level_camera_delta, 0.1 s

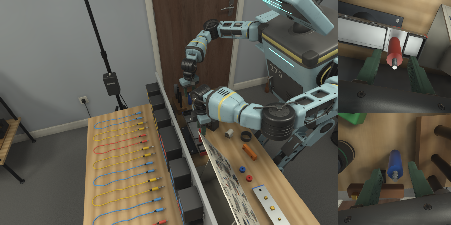R 51 852 1082, 0 100 0, -91 0 -41, 43. L 82 773 703, 0 100 0, 25 -1 -97, 44. Base. Camera 937, -6 68 73, 100 9 0

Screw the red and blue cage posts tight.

R500522500 L500522501501501500500 B500500500
